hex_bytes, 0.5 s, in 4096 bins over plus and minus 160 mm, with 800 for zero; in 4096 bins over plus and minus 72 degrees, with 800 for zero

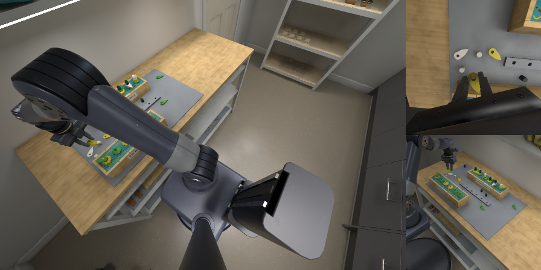R -523 561 266, 0 100 1, 23 -1 97, 25. Base. Camera 674, 0 88 47, 100 0 0

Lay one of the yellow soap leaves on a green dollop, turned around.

50B807700804801C1BD09800800800
